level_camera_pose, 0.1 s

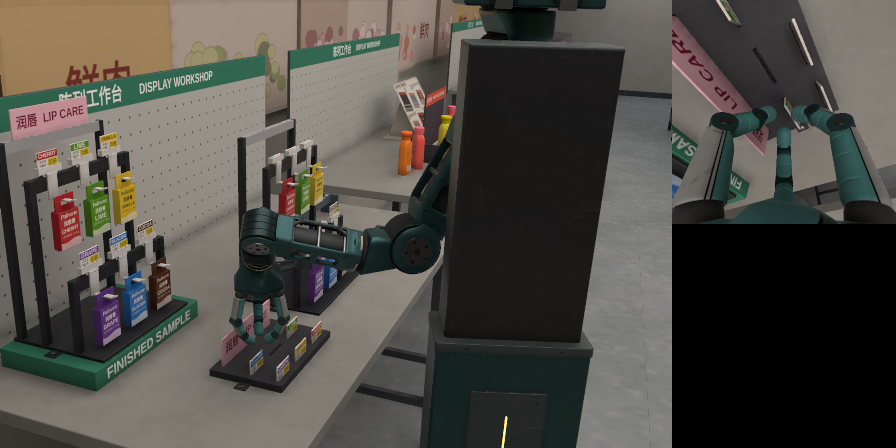R -127 624 1198, 0 100 1, 15 1 -99, 22, tips 0 -20 152, 16 9 152, -16 9 152. Base. Camera 700, 1 32 95, 100 -3 0
R468656550500600501515501401022t500500500i500500500m500500500 B500500500

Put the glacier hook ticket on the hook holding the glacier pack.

R466657545500600500515500401022
